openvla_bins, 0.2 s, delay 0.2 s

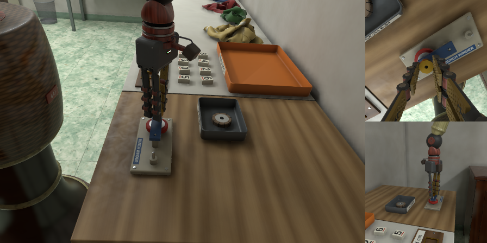R -62 -33 626, -7 79 61, -48 51 -72, 26. Camera 1204, 6 -79 -61

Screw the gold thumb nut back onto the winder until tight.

128 131 131 128 128 128 39
